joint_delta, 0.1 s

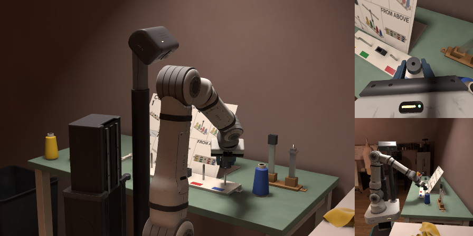R joints -77 2 123 52 25 -72, 99 511 100, -19 65 -73, 96 28 0, 39. Torso joints 297. Base. Camera 458 -1154 655, -30 93 -23, 95 31 1

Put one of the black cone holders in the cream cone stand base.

R500506506523493475490 B500500500
